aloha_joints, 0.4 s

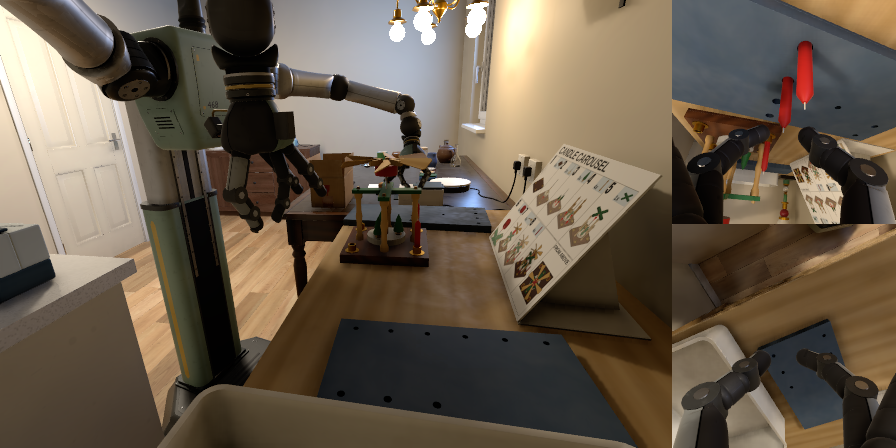R joints 122 56 -123 99 -81 17 44, 521 -382 242, 0 1 -100, 10 99 1, 23, tips 0 -21 145, 23 102 129, 0 19 147, -23 102 129. L joints 83 74 -99 82 -55 30 -53, 538 426 113, 20 -54 -82, 92 40 -4, 25, tips 0 22 145, 23 -103 129, 0 -21 146, -23 -100 132. Torso joints 763. Base. Camera 802 -737 371, -42 85 -32, 90 43 -5
[1.444, 1.295, -1.730, 1.436, -0.961, 0.530, -0.919, 0.20, 0.000, 0.022, 0.145, 0.023, -0.103, 0.129, 0.000, -0.021, 0.146, -0.023, -0.100, 0.132, 2.137, 0.981, -2.151, 1.720, -1.419, 0.295, 0.774, 0.18, 0.000, -0.021, 0.145, 0.023, 0.102, 0.129, 0.000, 0.019, 0.147, -0.023, 0.102, 0.129, 0.763, 0.000, 0.000, 0.000]

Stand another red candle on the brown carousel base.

[1.431, 1.295, -1.730, 1.445, -0.941, 0.515, -0.912, 0.20, 0.000, 0.023, 0.145, 0.023, -0.102, 0.129, 0.000, -0.021, 0.146, -0.023, -0.104, 0.129, 2.137, 0.982, -2.151, 1.721, -1.420, 0.295, 0.775, 0.18, 0.000, -0.021, 0.146, 0.023, 0.103, 0.130, 0.000, 0.019, 0.147, -0.023, 0.103, 0.130, 0.763, 0.000, 0.000, 0.001]
